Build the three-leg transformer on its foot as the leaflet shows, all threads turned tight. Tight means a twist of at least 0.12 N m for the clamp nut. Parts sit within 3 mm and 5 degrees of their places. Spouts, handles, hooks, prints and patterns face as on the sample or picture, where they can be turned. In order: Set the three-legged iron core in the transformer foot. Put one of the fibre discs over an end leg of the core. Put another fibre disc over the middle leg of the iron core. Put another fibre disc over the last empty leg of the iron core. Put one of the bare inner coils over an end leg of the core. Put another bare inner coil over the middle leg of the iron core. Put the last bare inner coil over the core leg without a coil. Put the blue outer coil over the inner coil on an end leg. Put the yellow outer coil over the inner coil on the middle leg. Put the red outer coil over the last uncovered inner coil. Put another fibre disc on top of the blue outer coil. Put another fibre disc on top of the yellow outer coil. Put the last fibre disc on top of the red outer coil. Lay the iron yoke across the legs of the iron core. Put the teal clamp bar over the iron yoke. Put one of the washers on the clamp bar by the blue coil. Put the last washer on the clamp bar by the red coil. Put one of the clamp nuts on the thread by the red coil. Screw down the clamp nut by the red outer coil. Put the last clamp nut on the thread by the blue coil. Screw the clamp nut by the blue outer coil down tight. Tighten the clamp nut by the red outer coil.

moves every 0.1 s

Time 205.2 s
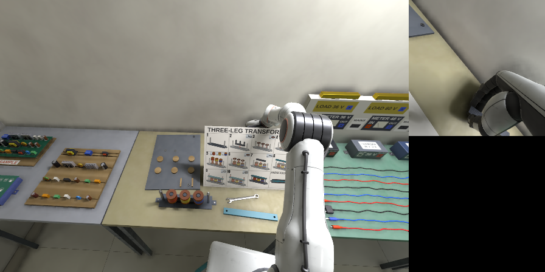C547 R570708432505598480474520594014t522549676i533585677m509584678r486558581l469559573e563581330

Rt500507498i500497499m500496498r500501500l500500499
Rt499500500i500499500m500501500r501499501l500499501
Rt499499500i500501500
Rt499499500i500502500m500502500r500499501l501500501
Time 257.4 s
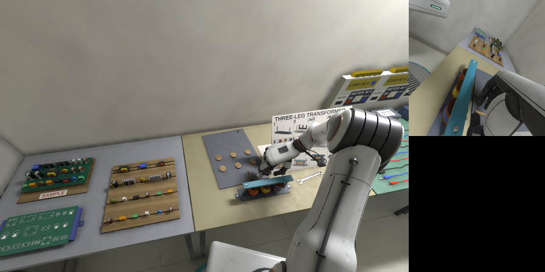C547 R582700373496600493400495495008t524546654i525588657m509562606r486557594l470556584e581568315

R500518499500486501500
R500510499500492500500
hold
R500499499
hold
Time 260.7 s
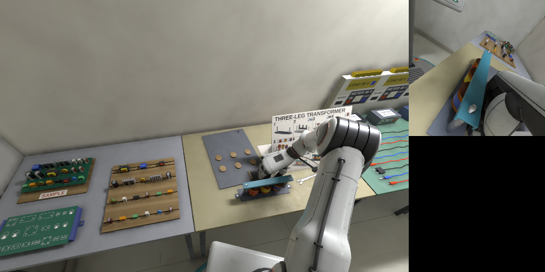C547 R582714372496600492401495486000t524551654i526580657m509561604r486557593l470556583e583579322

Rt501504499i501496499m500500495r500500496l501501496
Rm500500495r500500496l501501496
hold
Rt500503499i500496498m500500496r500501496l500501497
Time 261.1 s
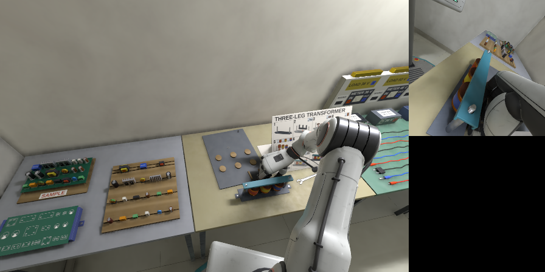C547 R582714372496600492401495486000t525551654i526579657m509561597r486557587l470557578e583579322

Rm500500496r500501496l500501497
R501500499
Rm500501497r500501497l500501498
R500499499
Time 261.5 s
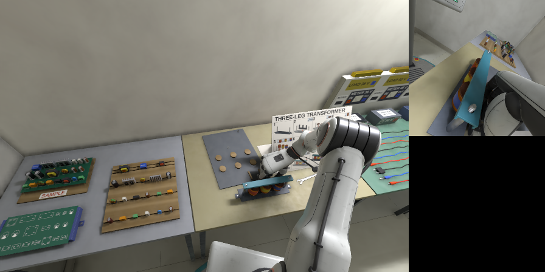C547 R582714372496600492401495486000t524551654i526579657m509561593r486558583l470558575e583579322

R500497499m500502498r499502498
R500496499i500497499m500501500r499502499
R500496499t500502499i500498499m500500502r499501501l500499501
R499495499m500500503r500500502l501499502
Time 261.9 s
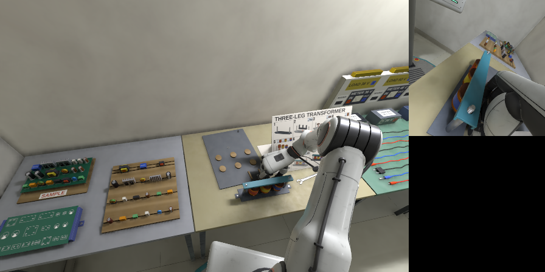C547 R582713372496600492401495485000t524551655i526579657m509563592r486560582l469559575e583578321

R499495499m500500503r500499503
R500495499m500500503l501499502
R500496499
hold
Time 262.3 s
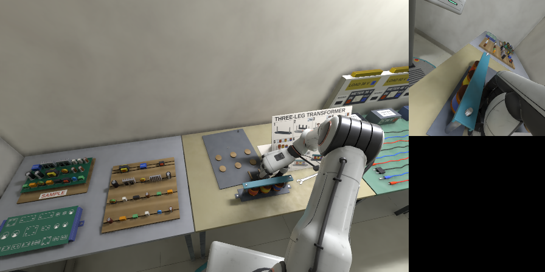C547 R582711372496600492401495485000t524551655i526579657m509562596r486559585l470557577e583577321

hold
hold
R500496499
R500492499500501500500
R500489499500503500500
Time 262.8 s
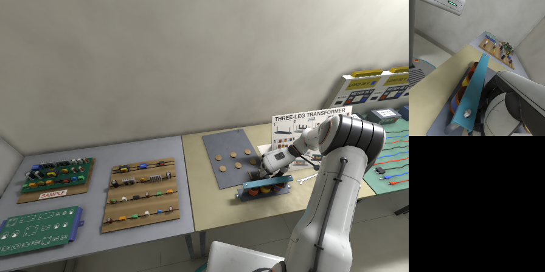C547 R582710372496600492401495486000t524551655i526579657m509562596r486559585l470557577e583576320

R500485499500505500500
R500473499500510500500
R501461499500514500500
R502455497500516500500
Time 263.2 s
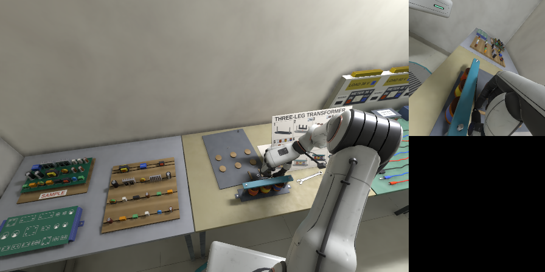C547 R583699372495600493400495500000t524551655i526579657m509562596r486559585l470557577e582567314

R505456494500516500500
R514460490500516500500t500503499i500497499
R523466486499516500500t500504499
R529476484499515501500i501496498m500500499r500501499l500501499
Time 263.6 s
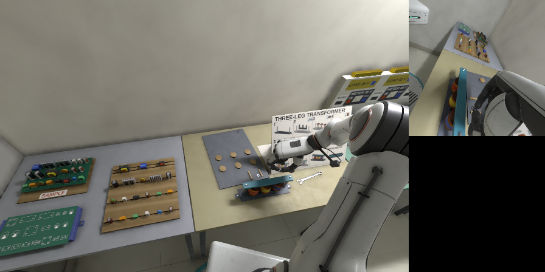C547 R588681368495600494403496524000t524551655i526579657m509562596r486559585l470557577e581554302

R530484485500513501500t500504498i501495498m500500497r500501498l500501498
R523493489500509500500m500501497r500501497
R514500493499506499500m500501497l501501498
Rt501505498r500501498
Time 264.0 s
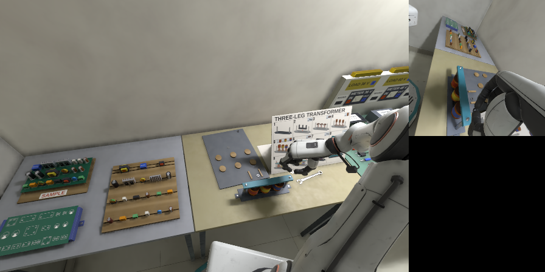C547 R598678364493600495408496539000t524551655i526579657m509563593r486559583l469558575e584552296

R501501499
R500499500500500500500t501504499i501496498
R500499499t500503499i500497498m500499501r500500501l500499501
R500501499m500499503r500499502l500499502
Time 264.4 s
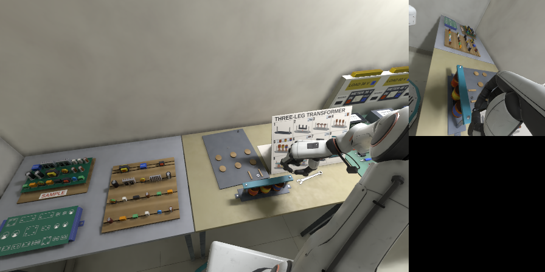C547 R599678364493600494408496540000t524551655i526579657m509563592r486560582l469559574e584552296

R500509500r500499503l501499503
R500517501m500500503
R500519500
R500515500
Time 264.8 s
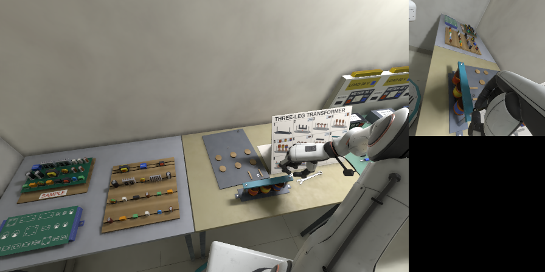C547 R599684364493600494408496540000t524551655i526579657m509562595r486559585l470558577e586555299

R500510499
R499507499
R500506499
R500505499
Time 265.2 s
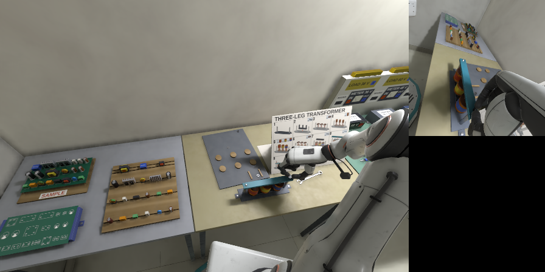C547 R599688364493600494408496540000t524551655i526579657m509562596r486559585l470558577e587557300

hold
R499500499
hold
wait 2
Ri500498499r500500501
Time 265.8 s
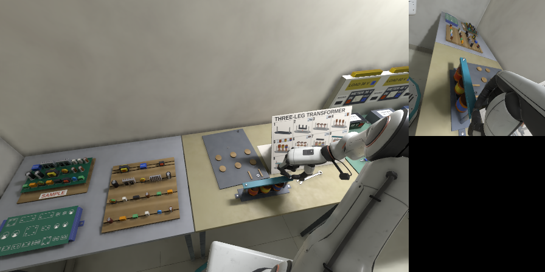C547 R599689364493600494408496540000t524551655i526579657m509562596r486559585l470558577e587557301

Rt500501500i500499500r500500501
Rt500499500i500501500r500500499
Rt500498500r500500499
Rt500497500i500502500
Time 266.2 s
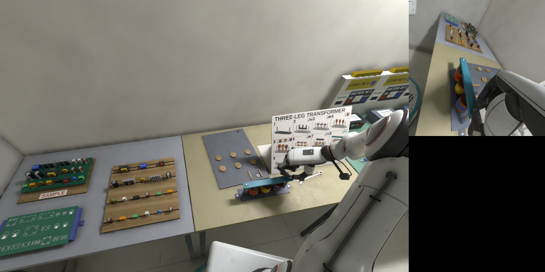C547 R599689364493600494408496540000t524550655i526580657m509562596r486559585l470557577e587557301

Rt500495500i499507500m500500503r500499503l500499502
Rt500497500r499500504l500498504
Rm499501505r499501505l500498506
Rm499500503r500500503l501499504
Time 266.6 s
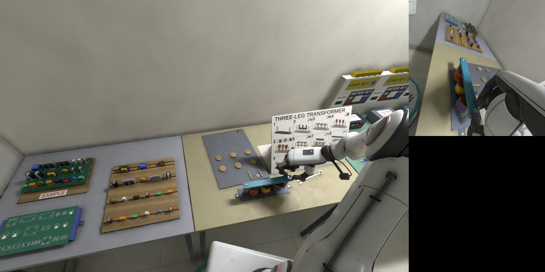C547 R599689364493600494408496540007t524546655i525587657m509563599r486559589l469556581e587557301

Rm500500503r500500503
Rm500500503r500499502l501500502
Ri500499499m500500503r500499502
Rm500500503l500500501
Rr500499501
Rm500500502r500499501
R499498499i500501500
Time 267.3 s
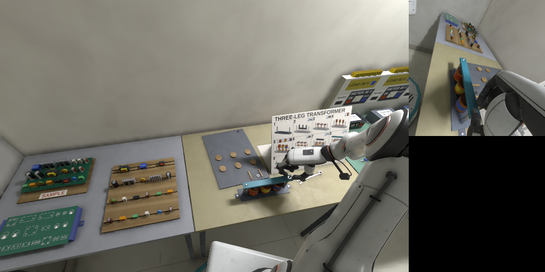C547 R599689364493600494408496540007t524546655i525587657m509562605r486557593l470555585e587557301

R498492500
R494486502
R481485508501501500500
R467489515500503500500
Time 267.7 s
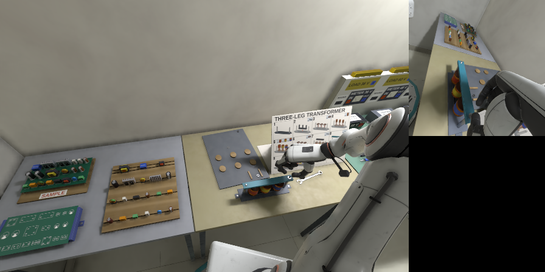C547 R595685366493600495409495540007t524546655i525588657m509562605r486557594l470555585e584555300

R458494522500505500500
R456497527500506500500
R456499530501506500500
R456500532501506500500
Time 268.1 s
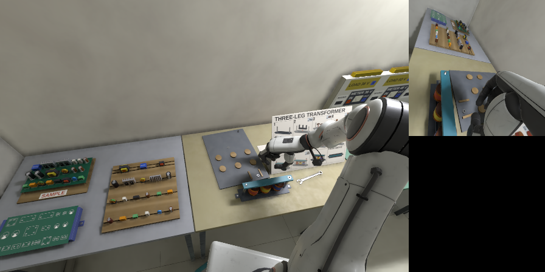C547 R577683377493600494412497548007t524546655i525588657m509562605r486557594l470555585e576552303

R458502534501506500500
R461503535502506500500
R462505537502506500500
R463506539502506501500
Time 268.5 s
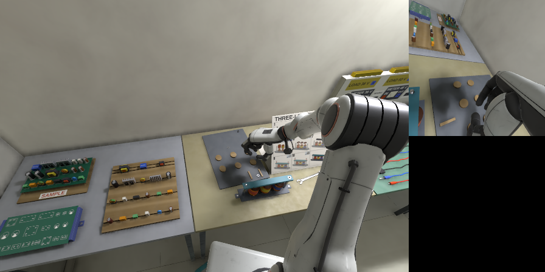C547 R560685393493600494417498555007t524546655i525588657m509562605r486557594l470555585e568554309

R465508540502506501500
R467509541502507500500
R469510542502507500500
R471513542502506500500
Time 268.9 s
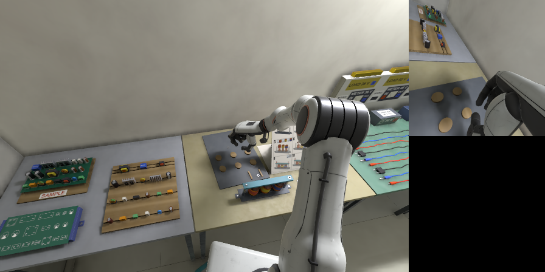C547 R545689410493600495422498563007t524546655i525588657m509562605r486557594l470555585e562562318

R475519541502506500500
R478523537502506501500
R486524525503504501500
R494520513503502500500
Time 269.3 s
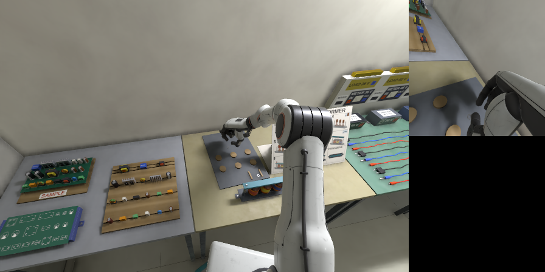C547 R535699425492600495427498568007t524546655i525588657m509562605r486557594l470555585e558574327

R499512505
R501503502502501500500
hold
hold
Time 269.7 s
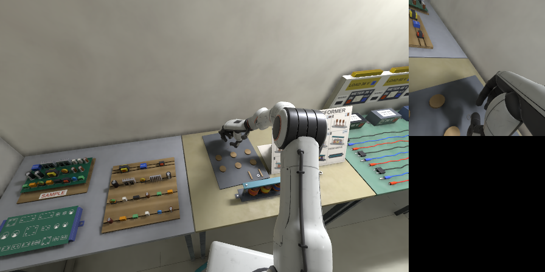C547 R535702427492600497427497569007t524546655i525588657m509562605r486557594l470555585e557576329

hold
hold
R501506498
R501513498
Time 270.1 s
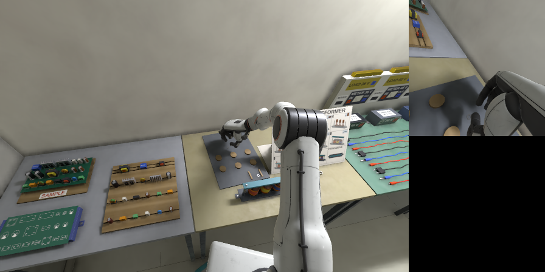C547 R535703427492600497428496569007t524546655i525588657m509562605r486557594l470555585e557577329

R501519498
R501518499
R500515499
R500509500
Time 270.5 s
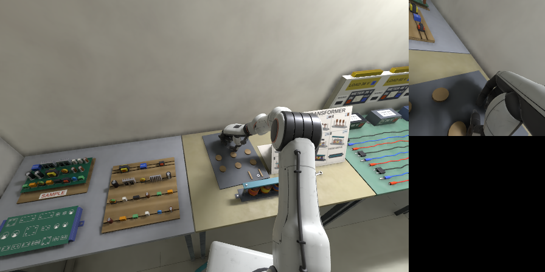C547 R535711426492600497427497569007t524546655i525588657m509562605r486557594l470555585e558581331

R500504499
hold
Rt501499500
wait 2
Rt500498500
R500500499
hold
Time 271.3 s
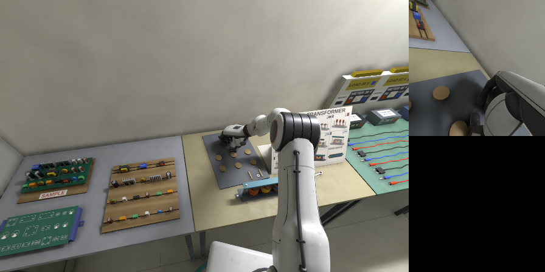C547 R535712427492600497428496569008t525545654i525588656m509562605r486557594l470555585e558582332

R501501499
hold
Rt500499501
hold
hold
Rt499504501i500495501
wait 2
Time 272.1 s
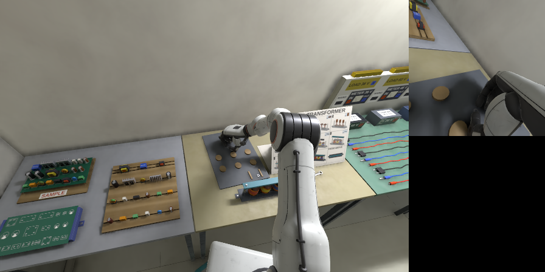C547 R535712427492600497428496569003t524549655i525584657m509562605r486557594l470555585e558582332

Rt500503500i501495500
R500501498i501495500
Rt500503500i500495500
Rt500503500i500495500
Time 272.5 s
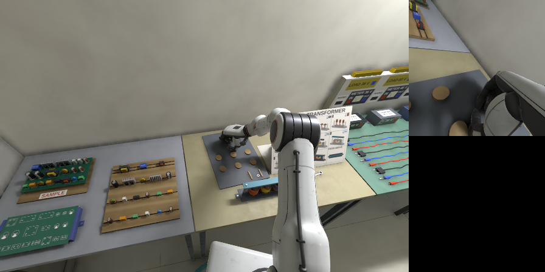C547 R535712427492600497428496569000t524551655i526579657m509562605r486557594l470555585e558582332

Rt501500499i500499499
Rt501503498i501497498m500500496r500501497l501501497
R501501499m500499495r500500496l501501496
Rt501504499i501496499r500500496
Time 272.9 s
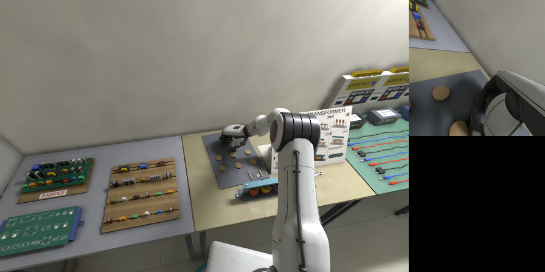C547 R535712427492600497428496569000t524550654i526579656m509562601r486557590l470556582e558582332

Rm500500495r500500496l501501496
hold
Ri500496498m500500496r500501496l500501497
Rm500500496r500501496l500501497
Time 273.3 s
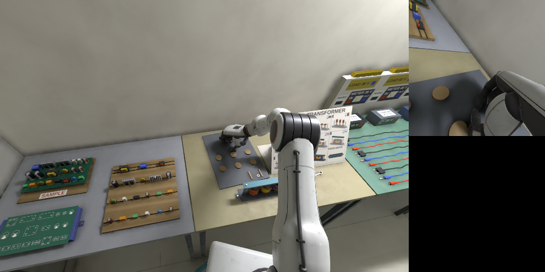C547 R535712427492600497428496569000t524550655i526579657m509562597r486558586l470557578e558582332

hold
R500499498m500501496r499501497l500501497
R500498498
R501497499
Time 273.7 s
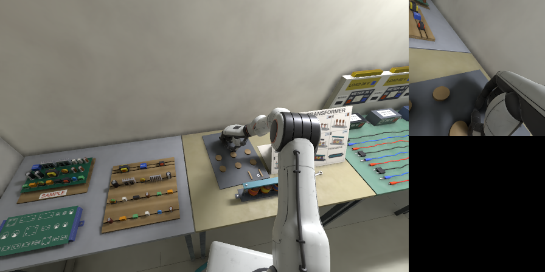C547 R535712426492600497428496569000t524550655i526579657m509563592r486559583l469558575e558582331

R501495500t500504498m500501499r500502498
R501494499t500503499i501497499m500501500r500501500
R500493499m500500502r500500501l501499501
R500493499i500498499m500499504r500499503l501499502
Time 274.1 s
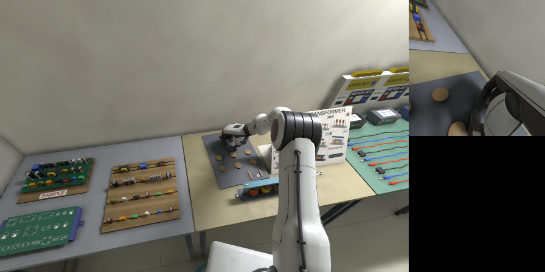C547 R535710427492600497428496569000t524550655i526579657m509563593r486559583l470558575e558581331

R500494499l501499503
Rr500500502
hold
hold
R501495499
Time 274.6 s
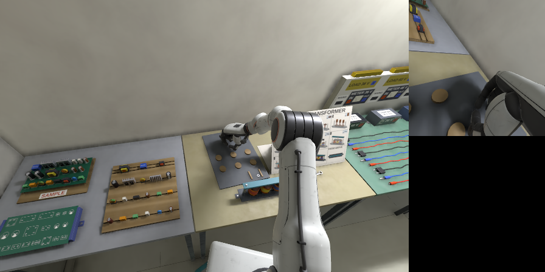C547 R535709426492600497428496569000t524551655i526579657m509562595r486559585l470557577e558580331

R501491498
R501487497
R501484495
R504476485
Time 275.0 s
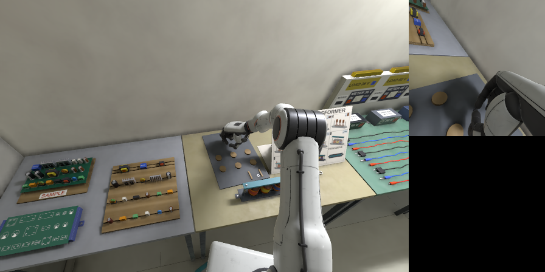C547 R535704425492600497428496569000t524551655i526579657m509562595r486559585l470557577e558576329

R507468473
R509468461
R509475456
R510480452i501497498m500500501
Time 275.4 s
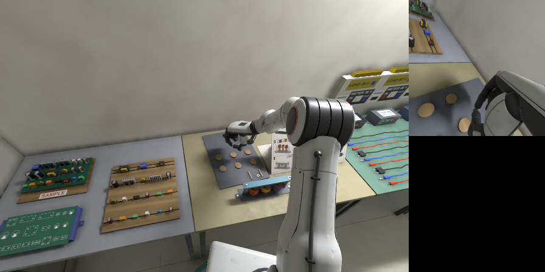C547 R539692411492600499428496569000t524551655i526579657m509562595r486559585l470557577e558560317

R510482451498499501500t500503498i501496498
R508484450t500504498i501495498m500501499r500500499l500500499
R508485450m500501498r500501498l500501498
R507486449m500501497r500501497
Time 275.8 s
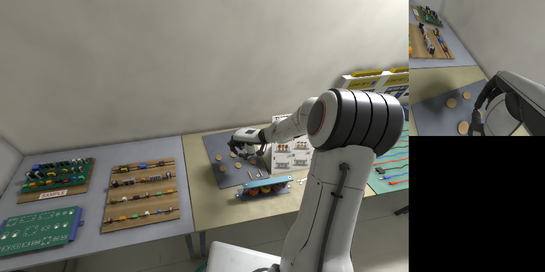C547 R543685391492600499428495569000t524551655i526579657m509563595r486559584l469557577e559548303

R507486449m500500497l500501498
R507487449r499501498
R506488449
R505489451498499500500
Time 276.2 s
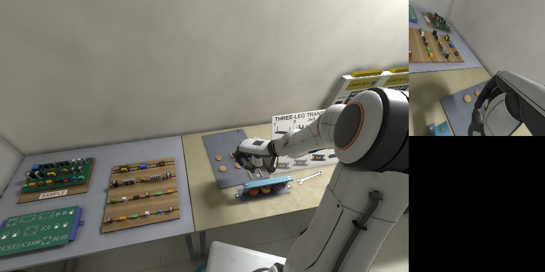C547 R546679369492600499428495569000t524550655i526579657m509563592r485560582l469558575e558538288

R504491455
R503497465
R501502478
R500503490
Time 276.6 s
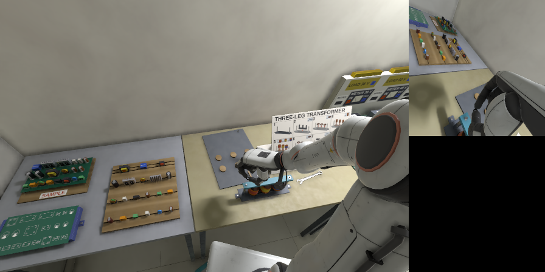C547 R547677355492600498427495568000t524550655i526579657m509563592r485560582l469558575e557534278

hold
R501500499t500503499i500496498m500500501l501500500
Ri500497498m500500502r500499502l501499501
Rm500500503l501499502
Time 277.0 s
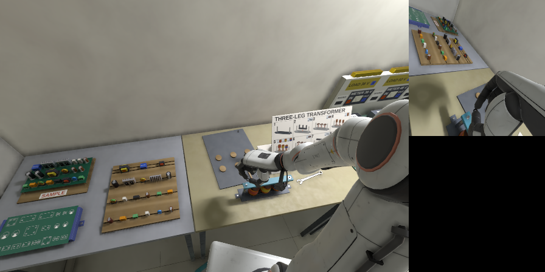C547 R547678354492600497427496568000t524550655i526579657m509563593r485560582l469558575e557534278

Rm500500503r500499503
R500503499l501500502
R500510499
R499515499
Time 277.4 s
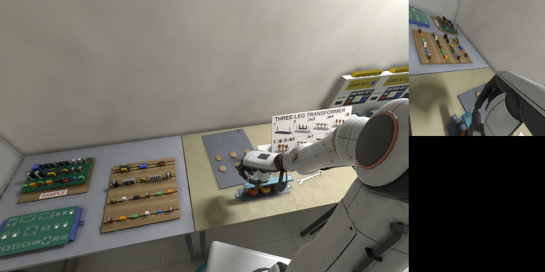C547 R547680354492600497427496568000t524550655i526579657m509563595r485559585l469557577e558535279

R499517499
R500515499
R501511499m500500501
R500507500
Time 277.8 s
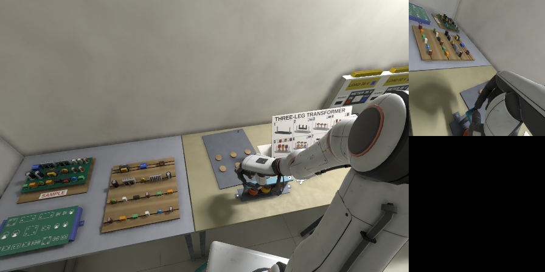C547 R547686354492600497427496568000t524550655i526579657m510563595r485559585l469558577e560537285

R500505499
R500504499
R500504499
R500503499
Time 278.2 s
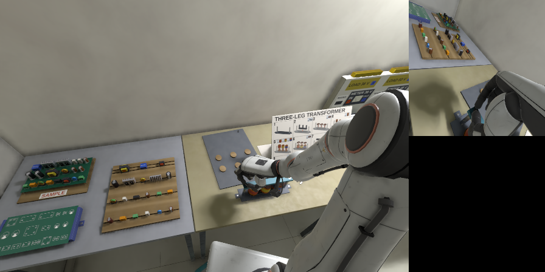C547 R547689354492600497427496568000t524550655i526579657m510562596r485559585l469558577e561538287

hold
hold
hold
Rt500502499i500498499
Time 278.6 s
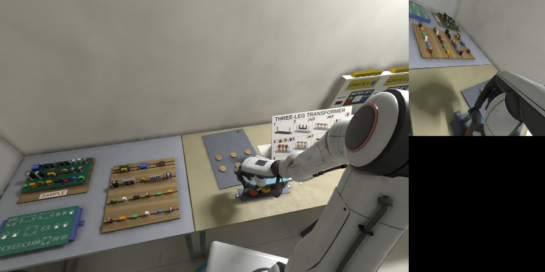C547 R547689354492600497427496568000t524550655i526579657m510562596r485559585l469558577e561538287

Rt499500500i500499500
Rt500499500i500501500
Rt500498500i500502500
Rt501497500i500504500
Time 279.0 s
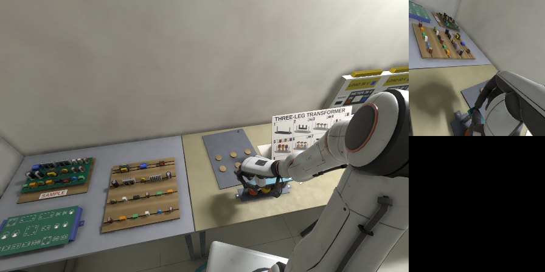C547 R547689354492600497427496568001t523549655i526580657m510563596r485559585l469558577e561538287

Rt501496500i499507500m500500503r500500503l500499502
Rt501498500
Rm499501505r500501504l500500504
Rm499500503r500500503l501500502
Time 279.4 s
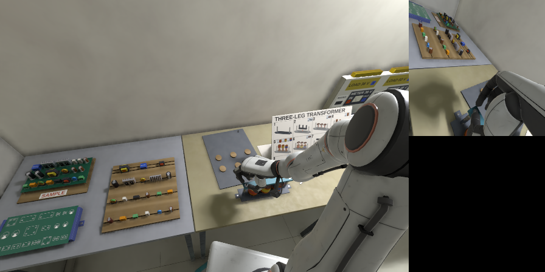C547 R547689354492600497427496568007t524546655i525587657m509563600r486560589l469557581e561538287

Rm499500503r500500503l501500502
Rm500500503l500500502
Rm500500503r500499502l500500502
Rm500500503l500499502
Rl501499501
Rm500500502r500499502l501499501
R500496500
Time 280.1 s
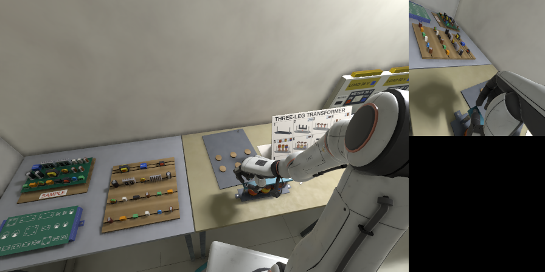C547 R547689354492600497427496568007t524546655i525587657m509562605r486558593l469556584e561538287

R501489501m500500501
R505487507
R511489518
R519495528500500499500
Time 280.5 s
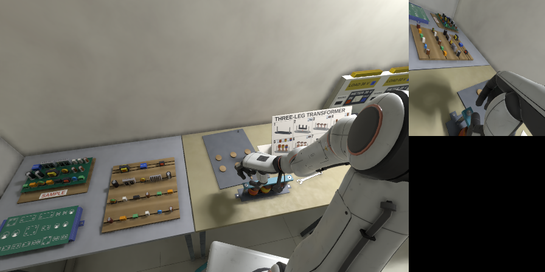C547 R549685358492600497427496568007t524546655i525587657m509562605r486557594l470555584e560538286

R526502534501499498500
R530509534501499497500
R531514532501499497500
R530520527502499497500
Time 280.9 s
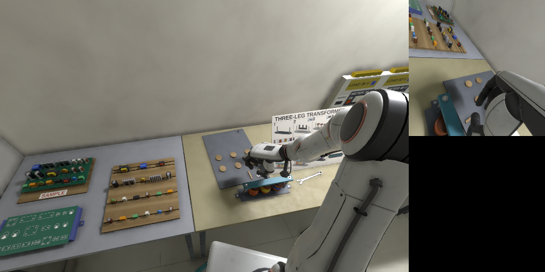C547 R561688372495600497426498567007t524546655i525587657m509562605r486557594l470555584e566544296

R527527521502500497500
R519528513502500497500
R509524506502499497500
R503515501
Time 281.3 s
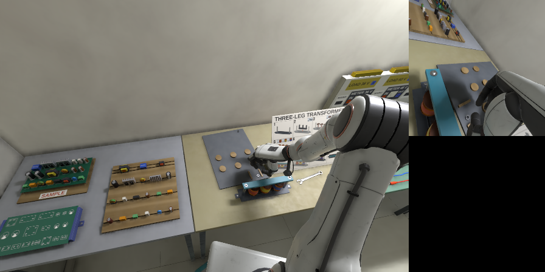C547 R570700379498600498425500566007t524546655i525587657m509562605r486557594l470555584e572553305

hold
hold
hold
hold
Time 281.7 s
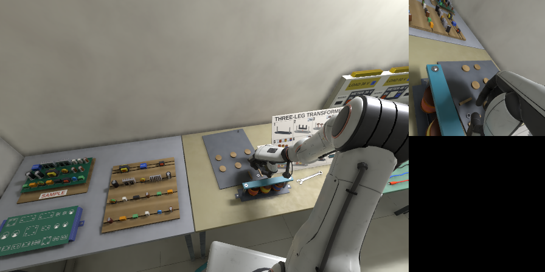C547 R570701379499600499425500566007t524546655i525587657m509562605r486557594l470555584e573554306

R500507499
R500514499
R500519499
R500518499
